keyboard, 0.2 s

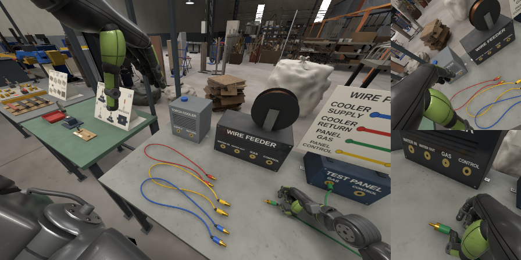R 352 576 252, -43 88 19, 27 -7 96, 12, tips 17 28 106, 17 66 108, 6 43 74, -10 40 66, -21 39 60. L -105 93 243, 0 100 0, -47 0 -88, 96, tips 15 12 123, 21 -106 124, 4 -106 125, -13 -107 122, -28 -104 102. Base. Camera 599, 0 61 79, 100 0 0

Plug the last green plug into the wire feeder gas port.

R> a12 f16 w3
